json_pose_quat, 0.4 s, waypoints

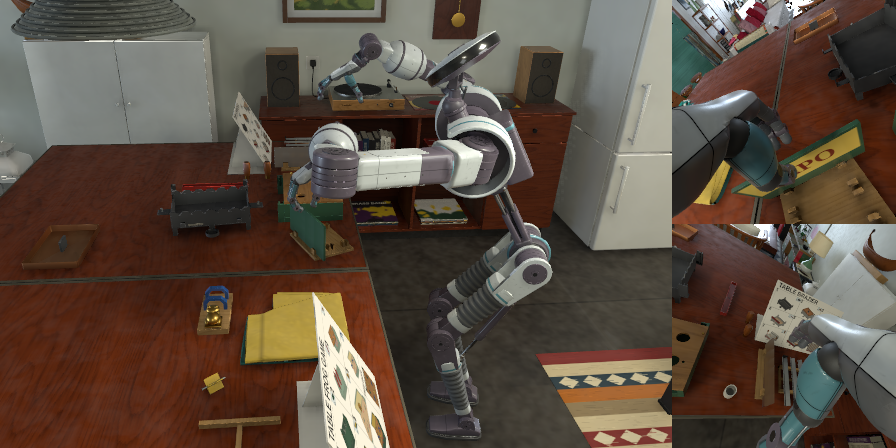R 588 -511 411, -1 1 -100, 99 -11 -1, 119, tips 22 -30 142, 30 146 143, 6 147 144. L 598 140 234, 0 0 -100, -78 -62 0, 35, tips 22 -30 153, 33 -85 154, 9 -85 154. Base. Camera 221 1829 1069, 14 -87 -47, -99 -17 1
{"right": {"position": [0.588, -0.511, 0.411], "rotation": [0.004, -0.743, -0.669, 0.001], "gripper": 0.119, "thumb": [0.022, -0.030, 0.142], "index": [0.030, 0.146, 0.143], "middle": [0.006, 0.147, 0.144]}, "left": {"position": [0.598, 0.140, 0.234], "rotation": [0.001, 0.901, -0.434, 0.001], "gripper": 0.035, "thumb": [0.022, -0.030, 0.153], "index": [0.033, -0.085, 0.154], "middle": [0.009, -0.085, 0.154]}, "base": [0.000, 0.000, 0.000]}

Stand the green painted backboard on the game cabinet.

{"right": {"position": [0.589, -0.511, 0.411]}, "left": {"position": [0.597, 0.141, 0.199], "rotation": [0.001, 0.901, -0.435, 0.002], "gripper": 0.024, "thumb": [0.022, -0.034, 0.153], "index": [0.033, -0.078, 0.154], "middle": [0.009, -0.079, 0.154]}}
